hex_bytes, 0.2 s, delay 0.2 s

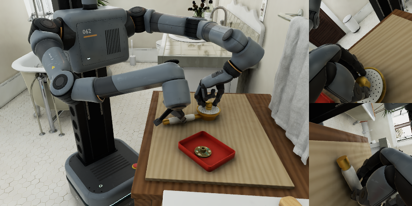R 89 457 750, 45 84 31, -41 -12 91, 15, tips 17 26 123, 25 59 125, 6 55 124, -14 43 56. L 195 418 783, 0 100 0, 99 0 -13, 23, tips 17 -26 123, 25 -65 125, 6 -67 124, -13 -42 57. Camera 490, 0 47 88, 100 1 0

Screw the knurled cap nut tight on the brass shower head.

801800800800800800FEA8008008008008008008008008008008008008097FD7FE8087F42F1A6780080080080080080080080080080280082A
